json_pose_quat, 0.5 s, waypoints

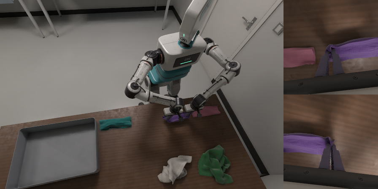R 416 -220 863, -1 -5 -100, -16 -99 5, 5. L 443 -49 863, 0 5 -100, -15 -99 -5, 10. Base. Camera 688 -613 1888, -46 24 -86, 37 93 6
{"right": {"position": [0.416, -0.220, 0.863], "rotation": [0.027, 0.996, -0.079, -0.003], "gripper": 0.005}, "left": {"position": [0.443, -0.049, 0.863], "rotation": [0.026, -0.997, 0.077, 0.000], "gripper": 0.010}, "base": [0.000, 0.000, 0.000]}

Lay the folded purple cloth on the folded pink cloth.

{"right": {"position": [0.433, -0.033, 0.878], "rotation": [0.036, 0.995, -0.093, -0.004], "gripper": 0.007}, "left": {"position": [0.464, 0.141, 0.877], "rotation": [0.035, -0.995, 0.092, -0.002], "gripper": 0.006}}
